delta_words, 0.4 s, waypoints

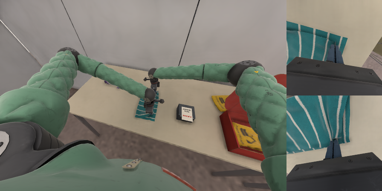R 110 664 616, 14 99 -3, 21 0 98, 2. L 63 664 392, 14 99 -3, -21 0 -98, 2. Base. Head 17 49. Camera 712, 0 76 65, 100 0 0

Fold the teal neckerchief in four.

R right 18 down 20 near 3 tipaway 2 tipleft 7 open 1 L right 18 down 20 near 4 tipaway 1 tipleft 7 open 1 E499500
